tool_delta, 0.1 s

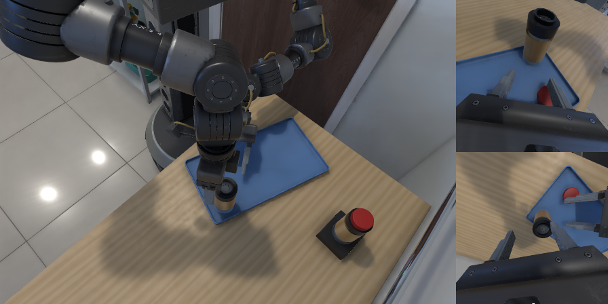R 3 615 273, -1 99 -10, 20 10 98, 73. L 42 733 372, -13 59 -80, -99 -1 16, 67. Base. Camera 776, 5 87 49, 100 -5 0

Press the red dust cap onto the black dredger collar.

R528478494512499482500 L489532472507495495490 B500500500
